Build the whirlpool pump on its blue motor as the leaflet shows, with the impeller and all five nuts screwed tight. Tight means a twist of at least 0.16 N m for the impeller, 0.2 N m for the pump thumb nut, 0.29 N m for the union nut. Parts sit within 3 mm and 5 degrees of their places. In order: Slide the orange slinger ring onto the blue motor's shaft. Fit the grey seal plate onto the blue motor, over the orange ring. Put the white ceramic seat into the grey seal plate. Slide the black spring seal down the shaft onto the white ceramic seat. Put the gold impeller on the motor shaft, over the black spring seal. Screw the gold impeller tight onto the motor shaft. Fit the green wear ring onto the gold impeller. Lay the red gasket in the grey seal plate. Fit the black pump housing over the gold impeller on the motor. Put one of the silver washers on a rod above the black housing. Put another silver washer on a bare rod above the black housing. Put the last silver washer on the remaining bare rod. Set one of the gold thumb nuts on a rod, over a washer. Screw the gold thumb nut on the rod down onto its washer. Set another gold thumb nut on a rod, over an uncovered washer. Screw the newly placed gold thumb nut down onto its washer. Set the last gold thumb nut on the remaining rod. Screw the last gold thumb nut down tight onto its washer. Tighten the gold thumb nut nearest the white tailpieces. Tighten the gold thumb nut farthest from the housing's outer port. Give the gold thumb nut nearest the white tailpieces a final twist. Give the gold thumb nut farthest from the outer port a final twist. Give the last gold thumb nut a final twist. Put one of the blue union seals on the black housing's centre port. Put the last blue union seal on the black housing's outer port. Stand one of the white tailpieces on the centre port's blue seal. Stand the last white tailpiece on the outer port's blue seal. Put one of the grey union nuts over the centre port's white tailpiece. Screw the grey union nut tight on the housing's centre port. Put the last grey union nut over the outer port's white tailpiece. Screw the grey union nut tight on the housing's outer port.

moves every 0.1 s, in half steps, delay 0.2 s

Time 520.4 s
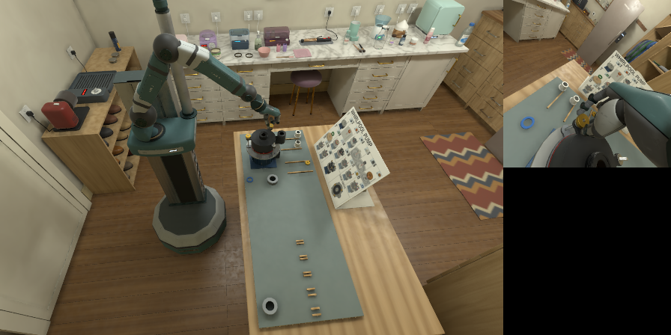C552 R526711490501600500600499509003t502533624i528557625m506545569e426607477

Rt512510497i493491496
Rt512512496i494490496
Rt512513496i496489496
Ri497488496
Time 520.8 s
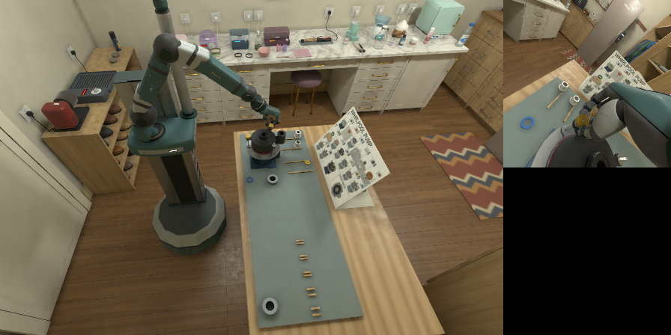C552 R526711490501600500600499509009t509529625i521562626m506545569e426607477

Rt508514496
Rt503498499i498503500
Rt502496499i500505500
R499500501t499496500
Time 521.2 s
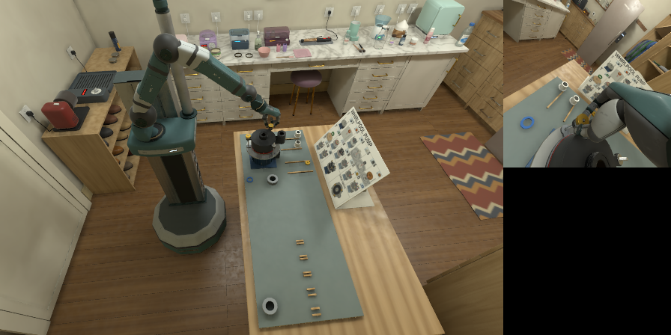C552 R526711490501600500600499509011t516528625i515563626m506545569e426607477

Rt493498500i506502500
Rt486502500i512498500
Rt484506500i515494500
Rt489508500i510493500
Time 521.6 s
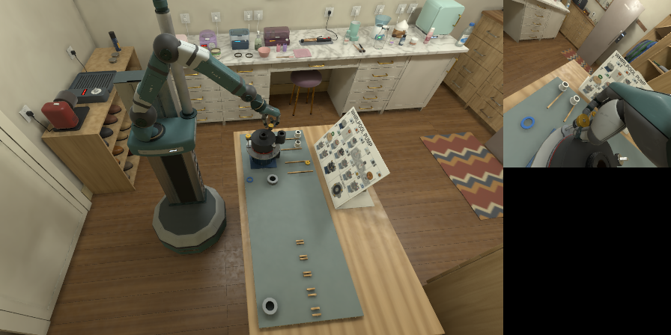C552 R526711490501600500600499509017t513524624i519567626m506545569e426607477

Rt498510500i502491499
Rt506512499i495488497
Rt510513498i493487496
Rt512508499i495491497
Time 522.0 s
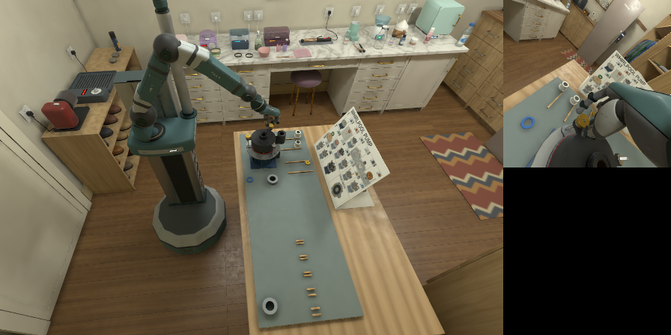C552 R526711490501600500600499509006t500532624i531560626m506545569e426607477

Ri495492497
Rt512508499i495492497
R500500500t512509498i494492496
Rt512510497i493491496
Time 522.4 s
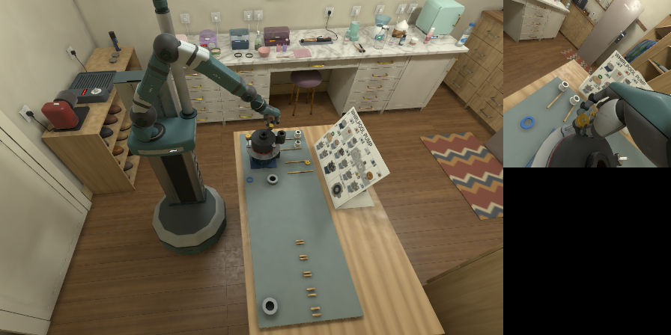C552 R526711490501600500600499509004t504532625i527558625m506545569e426607477

Rt512511496i493490496
Rt512512496i494489496
Ri496488496
Rt509514496
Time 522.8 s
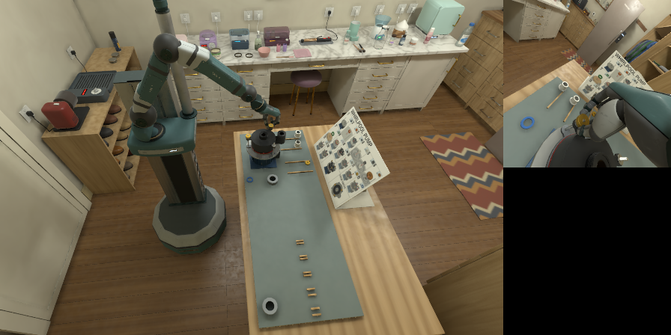C552 R526711490501600500600499509010t510529625i520562626m506545569e426607477

Rt503500499i498502500
Rt502497499i499505500
Rt501496500
Rt496497500i503503500
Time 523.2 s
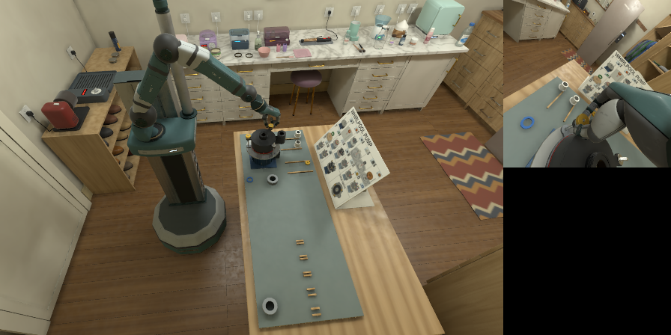C552 R526711490501600500600499509013t516527624i515564626m506545569e426607477

Rt489500500i510500500
Rt484505500i515496500
Rt485507500i513493500
Rt494509500i506492499
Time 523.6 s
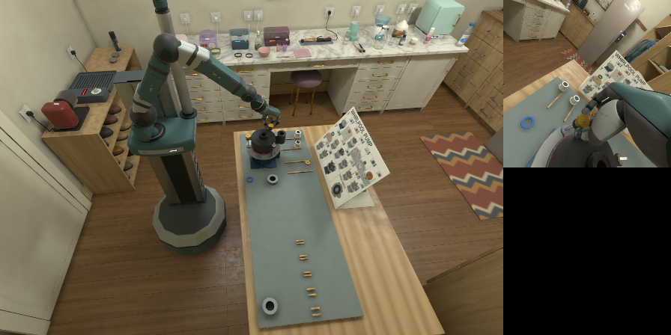C552 R526711490501600500600499509017t510525624i521567626m506545569e426607477

Rt504511499i498489498
Rt510513498i493487496
Rt512509499i494490497
R500500500
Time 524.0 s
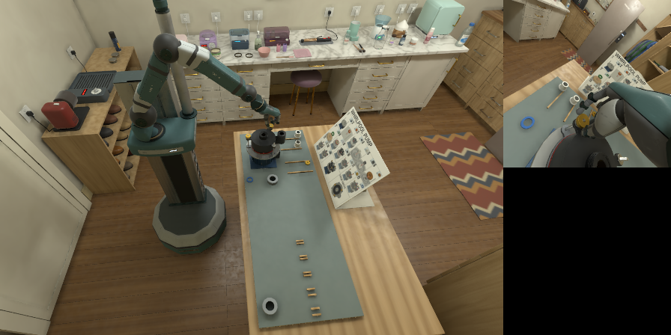C552 R526711490501600500600499509002t501534624i529557625m506545569e426607477

Rt511508499i495492497
Rt511509498i494491496
Rt512509497i493491496
Rt512510497i493491496
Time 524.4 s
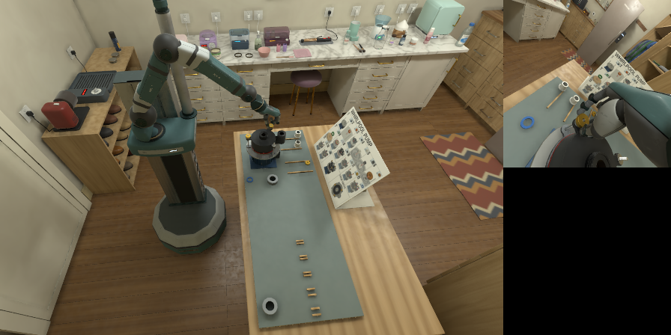C552 R526711490501600500600499509005t504532625i527559625m506545569e426607477

Rt512512496i494490496
Rt511513496i495489496
hold
Rt504500500i497501500
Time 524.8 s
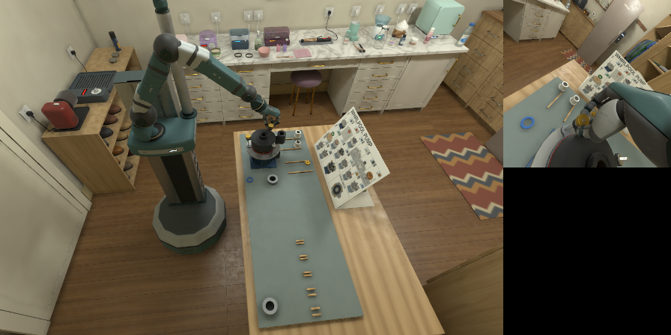C552 R526711490501600500600499509010t512529625i519562626m506545569e426607477

Rt503498500i499503500
Rt502496500i499505500
Rt499497500i501503500
Rt492499500i507501500
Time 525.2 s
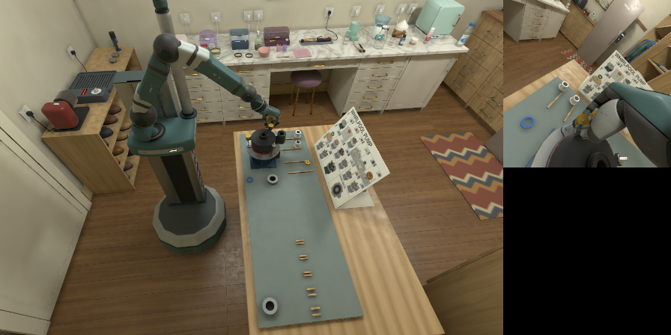C552 R526711490501600500600499509014t516526625i515565626m506545569e426607477

Rt485503500i513497500
Rt484507500i514494500
Rt490508499i509493499
Rt500510499i501490498
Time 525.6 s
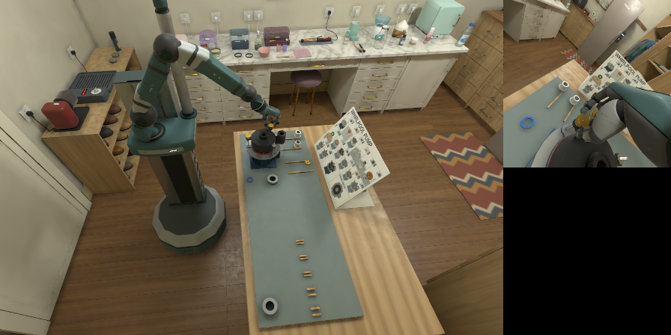C552 R526711490501600500600499509015t506526625i525566626m506545569e426607477

Rt508512498i495488497
Rt510513498i493487496
Rt511508500i494491498
Rt511507499
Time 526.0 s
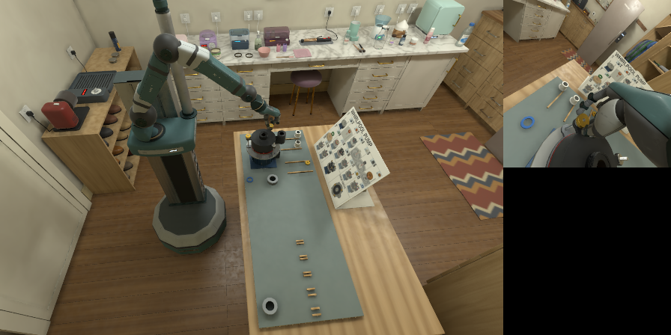C552 R526711490501600500600499509002t502534624i529557625m506545569e426607477

Rt512508499i494492497
Rt512509497i494491495
Rt512510497i493491495
Rt512511496
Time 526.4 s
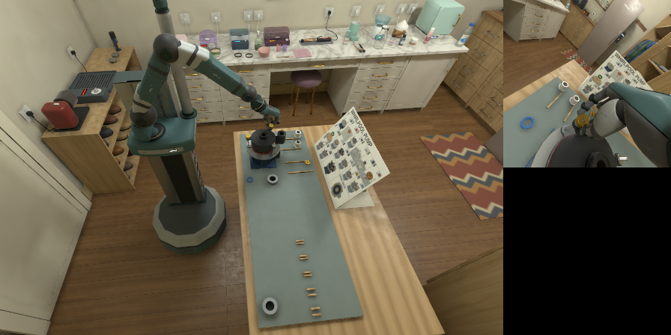C552 R526711490501600500600499509006t505531625i526559626m506545569e426607477

Rt512512496i495489496
Rt510514496
Rt509514496
Rt504499499i498502500
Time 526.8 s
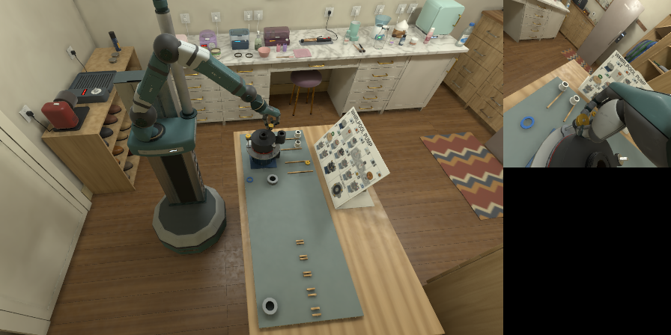C552 R526711490501600500600499509011t513528625i518563625m506545569e426607477

Rt502496499i498505500
hold
Rt494497500i504503500
Rt488501500i511499500
